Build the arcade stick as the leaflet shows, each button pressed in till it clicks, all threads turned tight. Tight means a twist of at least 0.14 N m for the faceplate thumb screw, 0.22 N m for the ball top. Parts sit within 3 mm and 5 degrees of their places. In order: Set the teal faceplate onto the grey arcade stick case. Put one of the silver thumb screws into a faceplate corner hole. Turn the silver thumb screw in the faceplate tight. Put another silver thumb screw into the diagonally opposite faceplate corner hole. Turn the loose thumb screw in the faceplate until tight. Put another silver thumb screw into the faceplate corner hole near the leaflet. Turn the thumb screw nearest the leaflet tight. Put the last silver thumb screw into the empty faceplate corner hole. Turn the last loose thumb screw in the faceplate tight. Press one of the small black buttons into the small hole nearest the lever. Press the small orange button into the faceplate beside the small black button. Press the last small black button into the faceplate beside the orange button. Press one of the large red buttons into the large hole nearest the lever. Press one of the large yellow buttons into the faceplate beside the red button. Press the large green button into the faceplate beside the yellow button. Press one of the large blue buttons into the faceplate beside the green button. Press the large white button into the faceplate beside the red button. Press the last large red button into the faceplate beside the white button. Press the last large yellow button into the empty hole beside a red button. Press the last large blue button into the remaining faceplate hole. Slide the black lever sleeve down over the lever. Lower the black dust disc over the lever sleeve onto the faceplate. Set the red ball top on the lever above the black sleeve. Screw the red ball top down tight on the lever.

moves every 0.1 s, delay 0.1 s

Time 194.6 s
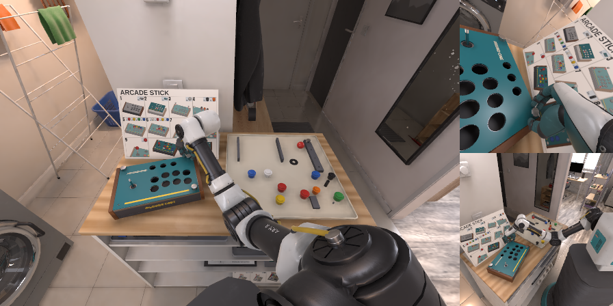C543 R460633388501600500415501552024t515528624i524566626m506568625r490540560l478540554e512615311 E462542

R500497499499446501500t500503501i500494500
R500497499499450502500i500494500m500495500
R500497498499463502500t500505500i500498500m500495500
R500497498500482501500t500503499i500497499m500499499
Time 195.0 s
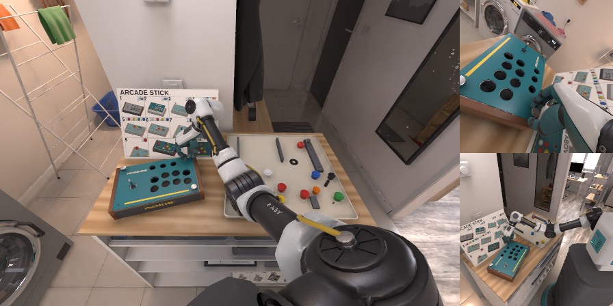C544 R460633388501600500402501482018t515530625i524562626m506564625r491540565l478539559e511601324 E462542

R500497498500506500500t501508497i499494498m500497498r500501498l501500498
R501498498500527500500t501514495i499492497m500495497r500500497
R501498498500541500500l501500497
R500497497501549500500t501509497i499494498m500495498r500500497
